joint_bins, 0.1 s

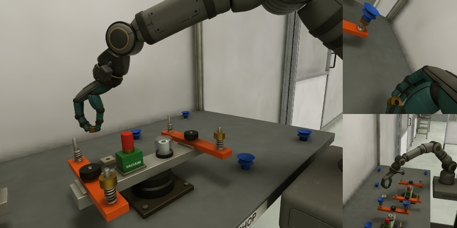R joints -35 38 4 71 -6 34 6, 531 372 118, 0 0 -100, 82 58 0, 14, tips 13 25 104, 18 51 105, 3 53 105. Torso joints 519. Base. Camera 58 506 247, 76 -61 -23, -63 -77 -6

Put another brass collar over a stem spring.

125 124 132 129 128 131 125 1 128 128 128 128 128 128 128 128 128 128 128 128 128
